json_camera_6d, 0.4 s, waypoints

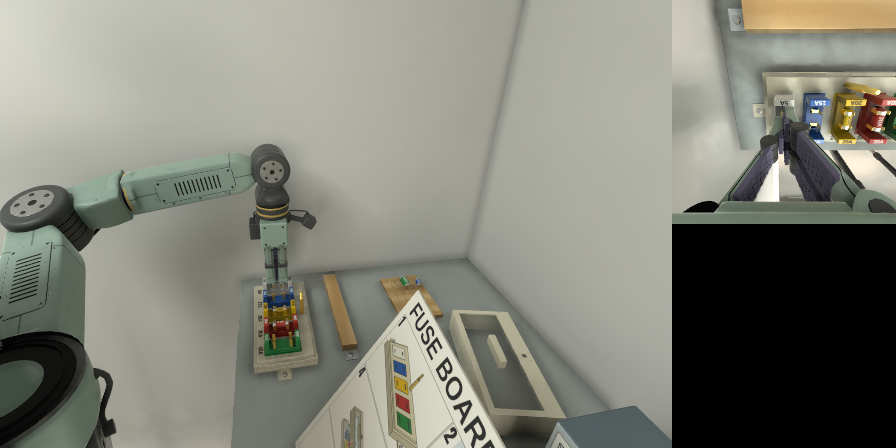R -128 110 779, -2 89 46, 18 46 -87, 0. Base. Camera 524, 2 -89 -46
{"arm": {"position": [-0.128, 0.110, 0.779], "rotation": [0.983, -0.065, 0.174, 0.184, 0.460, -0.869], "gripper": 0.000}, "base": [0.000, 0.000, 0.000]}

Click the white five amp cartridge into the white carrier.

{"arm": {"position": [-0.128, 0.114, 0.781], "rotation": [0.983, -0.065, 0.174, 0.184, 0.460, -0.868], "gripper": 0.000}, "base": [0.000, 0.000, 0.000]}
